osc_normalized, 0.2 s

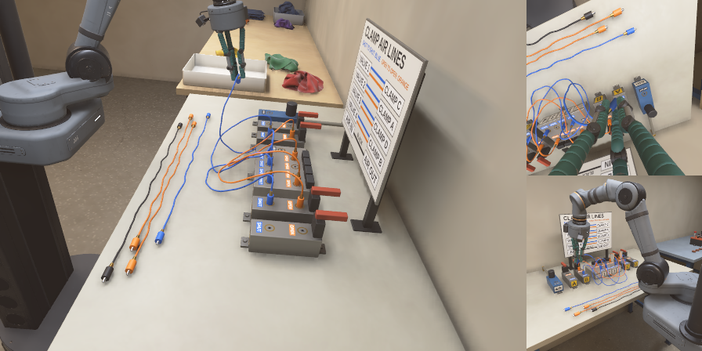R 531 276 1029, 22 3 -97, -35 93 -6, 17. Base. Camera 603 -795 1362, 3 84 -54, 100 2 10

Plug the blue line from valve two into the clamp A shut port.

[0.281, 0.039, -0.010, -0.299, -0.109, 0.166, 1.00, 0.000, 0.000, 0.000]
